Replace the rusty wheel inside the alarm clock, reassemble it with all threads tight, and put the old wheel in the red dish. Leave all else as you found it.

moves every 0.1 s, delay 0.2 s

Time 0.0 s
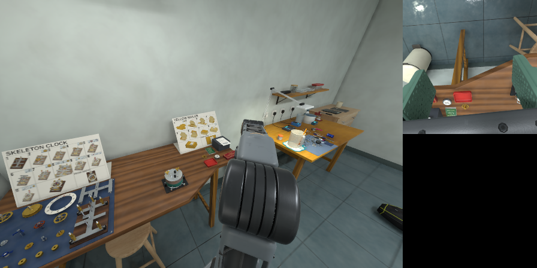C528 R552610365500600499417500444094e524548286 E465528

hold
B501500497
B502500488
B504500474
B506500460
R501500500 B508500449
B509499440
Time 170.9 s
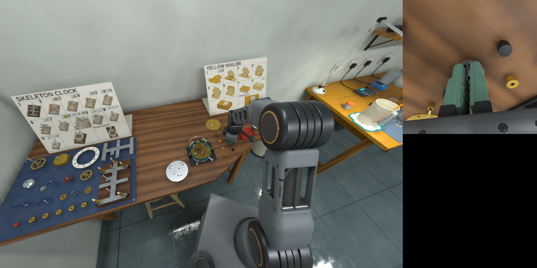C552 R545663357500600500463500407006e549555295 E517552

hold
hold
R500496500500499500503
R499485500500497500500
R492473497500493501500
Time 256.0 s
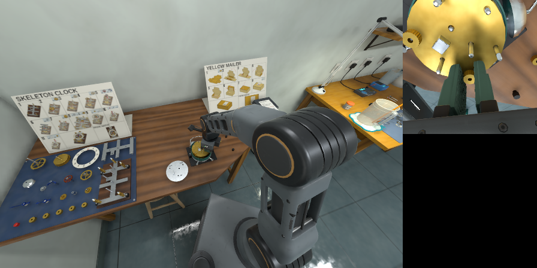C552 R514650339500600500546500589014e540546278 E517552

R501500500500514500500
hold
R500499500500495500500
R500500500500475500500
R500500500500452500500
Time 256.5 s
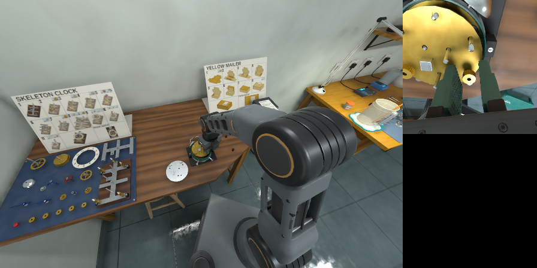C552 R515651339500600500584500555024e539547278 E517552

R500500499500440500500
R500500500500437500500
R500500500500437500500
R500500500500437500500
R500500500500437500500
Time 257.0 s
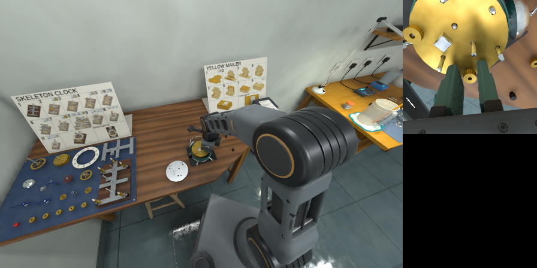C552 R514650339500600500520500598020e540546278 E517552

R500500500500438500500
R500500500500438500500
R500500500501437500500
R500499500501437500500
R501499500500437499500
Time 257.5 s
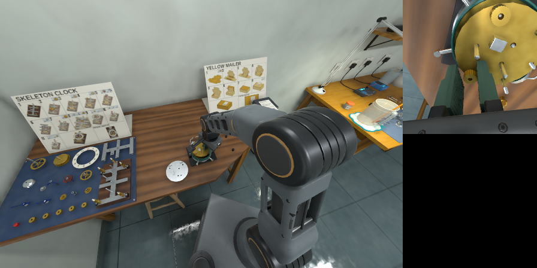C552 R514651339500600500420500560020e540547278 E517552

R501500500500437499500
R500501500500438500500
R500500500500438500500
R500500500500437500500
R500500500501437500500
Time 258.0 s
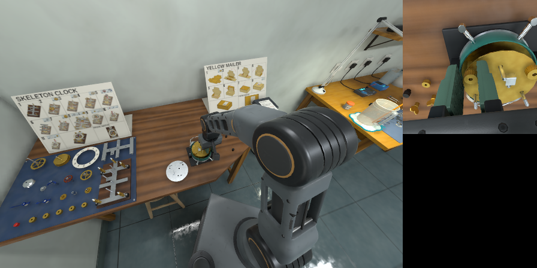C552 R515651339500600500411500454020e540546278 E517552

R500500500501437500500
R500499500500438499500
R500500500500442499480
R500500500500462500500
hold
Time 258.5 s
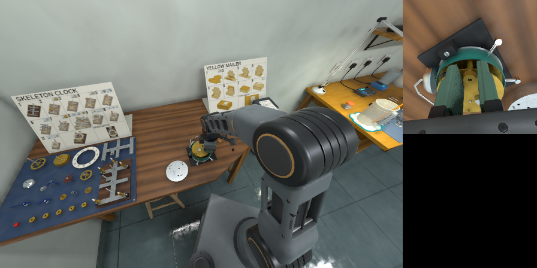C552 R515650339500600500492500400020e540546278 E517552

R500500500500498500500
hold
R500500500500500500500
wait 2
R500500500500522500500
R500500500500545500500
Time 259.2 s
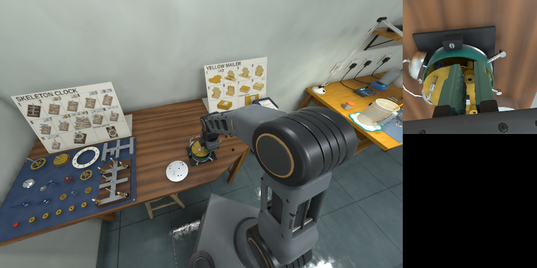C552 R514650339500600500536500407014e540547278 E517552

R500500500500556500500
R500500500500556500500
R500500500500556500500
R500500500500556501500
R500500500500556501500
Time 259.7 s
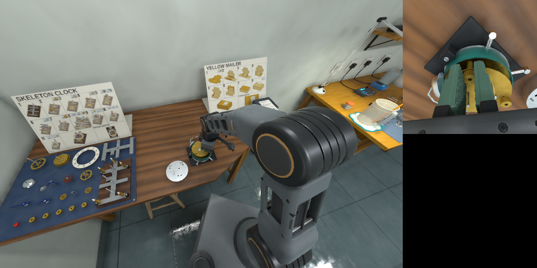C552 R514650339500600500467500406014e539547278 E517552

R500500500500556501500
R500500500499556500500
R500500500499556501500
R501500500500556501500
R501500500500556500500
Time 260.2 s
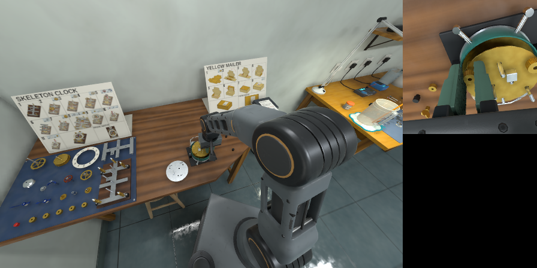C552 R514651339500600500401500487014e539547278 E517552

R501499500500556500500
R501499500500556500500
R501499500500556500500
R501499500500555500500
R501499500500546501500
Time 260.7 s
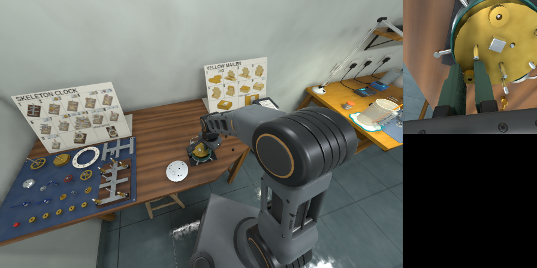C552 R514651339500600500436500577014e540546278 E517552

R501499500500534501500
R501499500500519500500
hold
hold
hold
